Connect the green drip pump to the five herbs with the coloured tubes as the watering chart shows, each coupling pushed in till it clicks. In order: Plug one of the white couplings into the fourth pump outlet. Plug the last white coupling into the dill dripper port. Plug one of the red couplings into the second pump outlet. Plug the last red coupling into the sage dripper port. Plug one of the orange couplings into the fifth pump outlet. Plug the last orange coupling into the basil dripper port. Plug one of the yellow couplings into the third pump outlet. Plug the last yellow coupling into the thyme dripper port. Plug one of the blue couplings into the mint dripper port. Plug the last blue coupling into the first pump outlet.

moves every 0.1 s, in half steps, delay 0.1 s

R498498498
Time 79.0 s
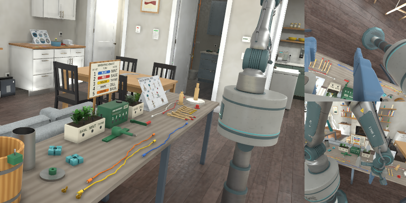C514 R693567750500600500472500404090e664434690

B501497499
B504490496
R500498500 B508480493
B511470489
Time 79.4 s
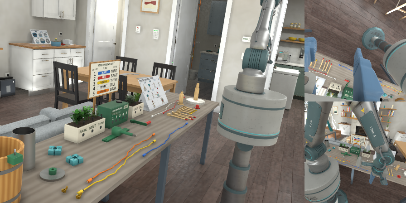C514 R694566753500600500471500404090e665434695

B514461485
B517452482
B520445480
B522440478
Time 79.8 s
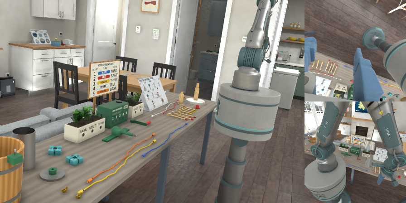C514 R698566771500600500467500406090e666434714

B523436476
B524434475
B524433475
B523435475
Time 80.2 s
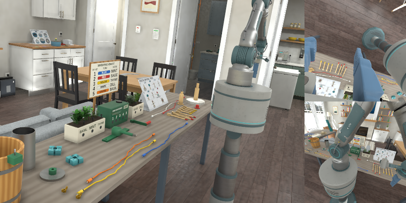C514 R705567797500600500460500408090e669434741

B522438477
B521442479
B519448481
B516456483
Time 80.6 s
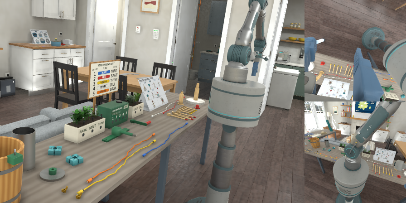C514 R713567819500600500454500411090e673434765

B513465486
B510474490
B506484494
hold
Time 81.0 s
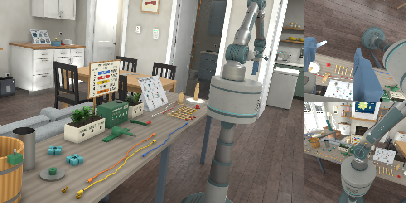C514 R718566829500600500452500413090e676433777

hold
hold
hold
hold
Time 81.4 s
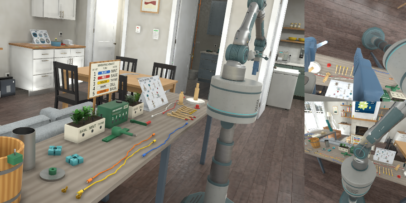C514 R718566828500600500451500413090e676434777

hold
hold
hold
R479494512502496498460
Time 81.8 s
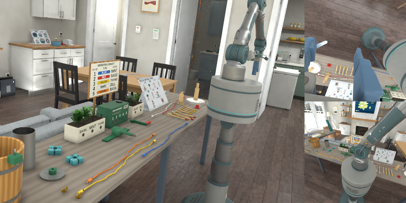C514 R718566829500600500452500412090e676434777

R457492529505490497460
R424488547510484494460
R400484555516480491500
R381480555523478491460
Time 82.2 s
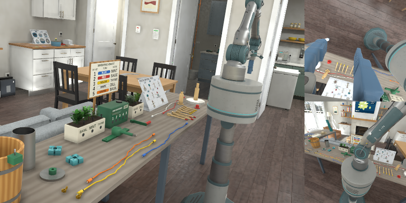C514 R704565838504600507461508408050e668431777

R374478550527478490474
R370478541528478492500
R368478532530478496500
R365478525527478500500
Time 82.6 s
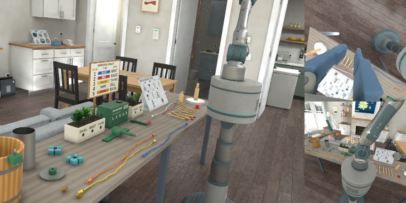C514 R678561847509596526476528407024e655427771

R363478519524478501500
R360478512520476504500
R360480504515476507500
R359480499510478510500
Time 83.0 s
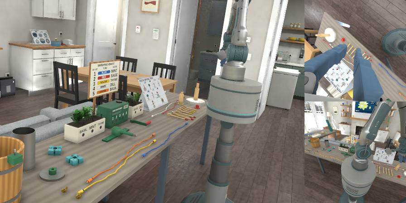C514 R649557851503592540491540409024e646424764

R356478494508478510500
R355478490506478512500
R354480484506478512500
R354480482504478511500
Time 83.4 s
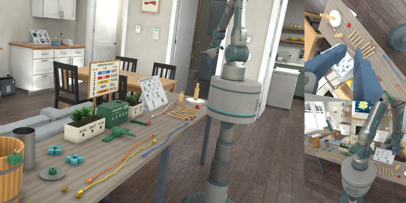C514 R621553850491589544502544410024e641424761

R353478480502480511500
R354478476501480513500
R355480472499480512500
R357480470500480510500
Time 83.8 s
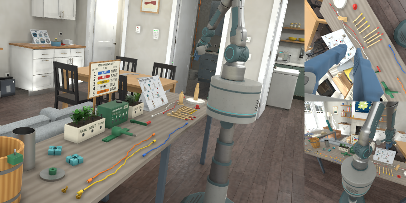C514 R592549846479588543511546412024e635424760

R356480468500480510500
R358480466499482512500
R358478464501482515500
R360478465501482515500
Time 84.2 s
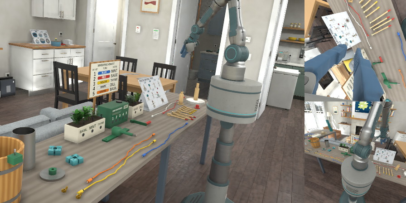C514 R562545841468586540519547414024e627425761

R361478463503484515500
R365478464503484515500
R372478465505486515500
R398480471503488513500
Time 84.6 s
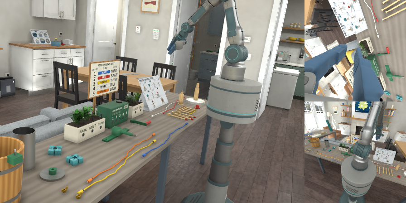C514 R535541835457582538523551417024e618428762

R427484478502492509500
R462490487501496506500
R485494493
hold
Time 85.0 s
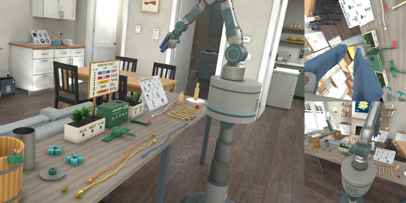C514 R525540832452580537524552418024e615429763

hold
hold
hold
R503498497
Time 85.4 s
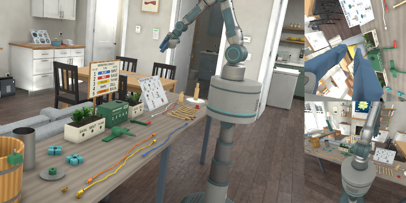C514 R524540832452580537524552418024e615429763

R505496497
hold
hold
hold
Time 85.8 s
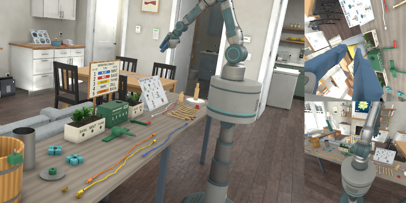C514 R525540832452580537524552418024e615429762

hold
R502500498
R502506498e495512503
R502514498e498520502
R502522498e498528502
R502526498e498532502
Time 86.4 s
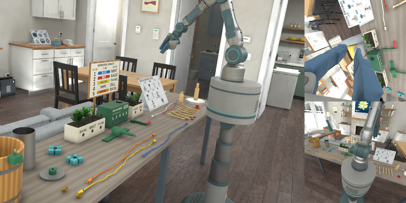C514 R525543832452580537524552418024e615432762

R502534498e496538501
R502540498e495544503
R500546498e495546503
R502550498e493548505
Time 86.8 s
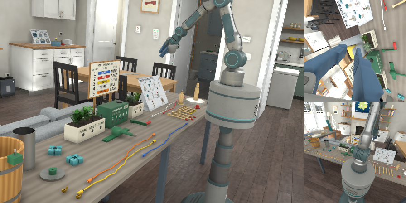C514 R525552832452580537524552418024e615441763

R503550497e493548505
R503546497e495546503
R502540498e495546503
R502538498e497544503
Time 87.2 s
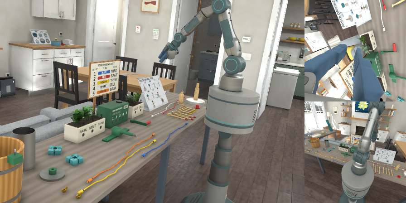C514 R525562832452580537524552418024e614450763

R502540498e495544503
R500538498e496544501
R500540498e496544501
R502538498e498544502
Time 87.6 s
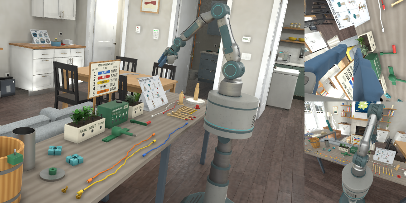C514 R525571832452580537524552418024e614459763

R502540498e498544502
R502540498e498544502
R502540498e498544502
R502542498e496544501
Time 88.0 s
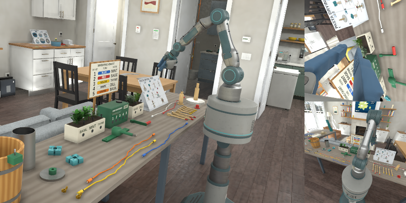C514 R525580832452580537524552418024e614468763

R502540498e496544501
R502540498e498544502
R500538498e498544502
R500538498e498544502
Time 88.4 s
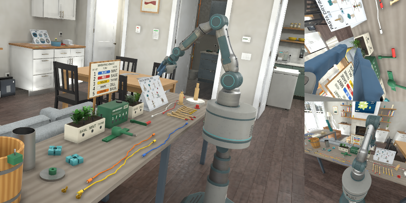C514 R525589832452580537524552418024e614477763

R502538498e498544502
R502542498e497544503
R502542498e495544503
R500540498e496544501
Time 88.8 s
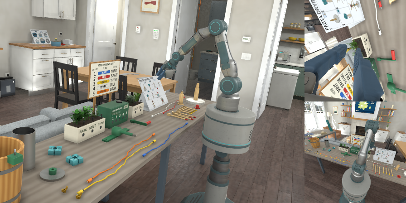C514 R525598832452580537524552418024e614486763

R502538498e498544500
R502540498e498546502
R502540498e498546502
R500540498e498546502
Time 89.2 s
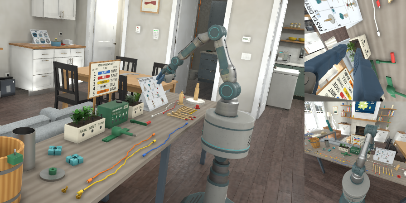C514 R525607832452580537524552418024e614495763

R502540498e498546502
R502542498e498546502
R502544498e495546503
R500542498e495546503
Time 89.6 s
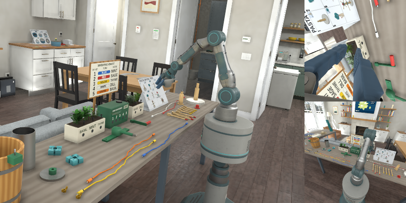C514 R525616832452579537524552418024e614504763

R500538498e498544502
R502538498e498544502
R502538498e498544502
R502542498e497544503
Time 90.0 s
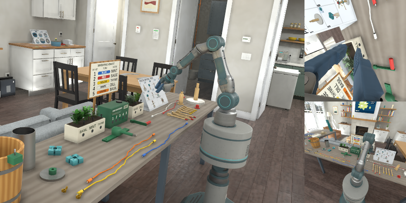C514 R525625832452580537524552418024e614513763

R502540498e498544502
R502542498e497544503
R502538500e498544502
R500536500e500544500
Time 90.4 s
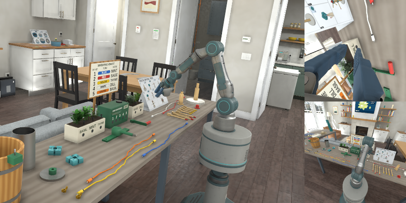C514 R525634832452580537524552418024e614522763

R500528498e503542497
R500520498e502532498
R502512498e500520500
R502508498e495510503
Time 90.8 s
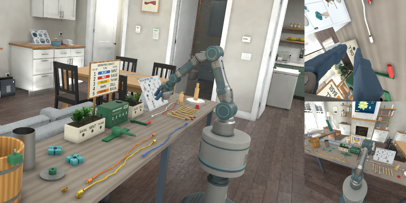C514 R525638832452579537524552418024e615528762

hold
hold
hold
R500512500498494489500
R497528503495488478500
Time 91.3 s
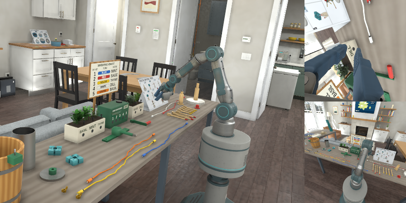C514 R525639832452580537524552418024e614529763

R495544505489480465500
R494552507485472456500
R492554507481464449500
R493554505475460447500
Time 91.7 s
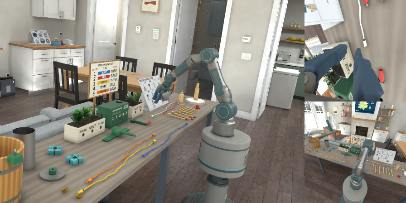C514 R524649833471593522550535421024e602537772

R493552505470458450500
R495552505467458454500
R497552503466458458500
R500554500467462462500
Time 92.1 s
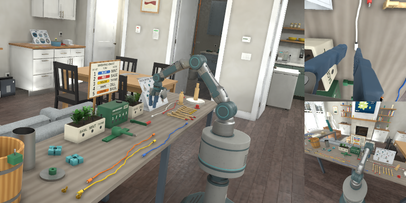C514 R522660834502600496578496438024e585556786

R503548497475474474500
R506540493485484484500
R508520493
hold
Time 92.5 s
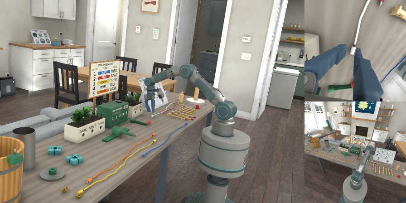C514 R522670834521596482585473455024e577569792

hold
R500498498
R500500498500500500493
R503510497
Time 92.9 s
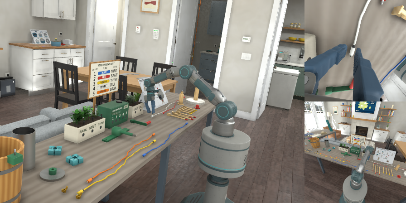C514 R522670834521596482585473455024e577569792

R506520493498498500500
R508526492
R508524493500498502500
R505518495
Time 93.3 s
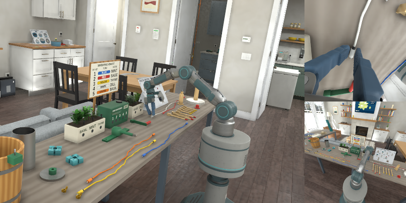C514 R523675833521596482586473456017e577571792

R505514495
R503510497
R503506497
hold
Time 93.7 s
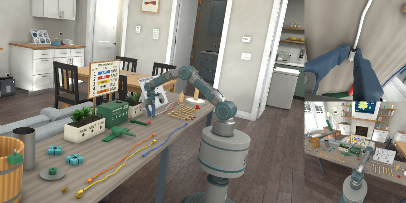C514 R524678832520596482586474456017e576571792

hold
R502502498500500500483
hold
hold
hold
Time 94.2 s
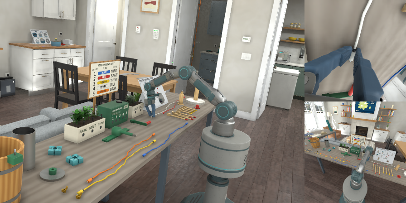C514 R524678832520596482586474456010e576571792

R501490496
R499470494
R492440490508500510500
R483414484520502523500
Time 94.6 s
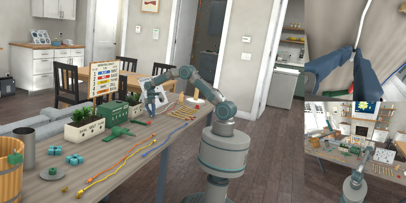C514 R523672832518597484587476456010e578567790

R475402476531502538500
R467404472537502547500
R464412469537500553500
R462416469536498557500
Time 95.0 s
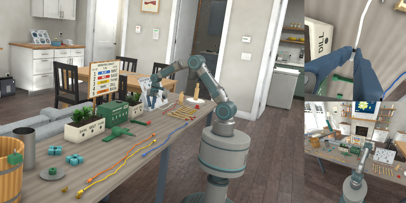C514 R516653827487599508587515454010e593543774

R457416462534498557500
R453410455530498558500
R445412443521498554500
R438416429510500545500
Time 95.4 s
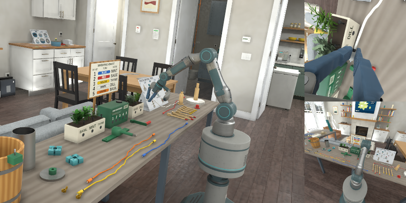C514 R507636817450582528573558463010e608531760

R434432420494508538500
R437456416475522531500
R445484418458534523500
R450506421449540517500
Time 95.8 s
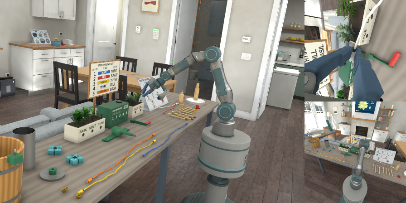C514 R494627801437573526551565444010e609529754

R457524425448544511500
R465538429448544503500
R470550432448544493500
R475560437451544481500
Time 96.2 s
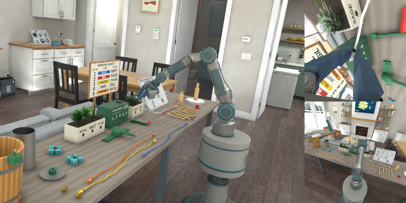C514 R485634787442579518526539411010e600533752

R480566442457546474500
R485566447462548469500
R488568452466550468500
R487570456471552467500
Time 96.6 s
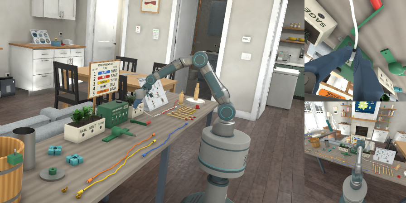C514 R481649776465593509497509400010e585542752

R482574461476552470500
R475578466481550475500
R470570477487540485500
R466552495493528494500
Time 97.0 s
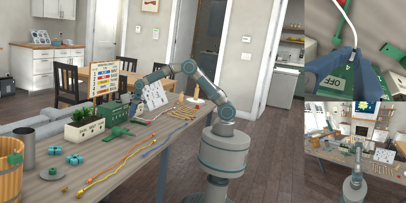C514 R476665769486599504463498407010e569558751

R472526504498514502500
R487510503
hold
R502496500
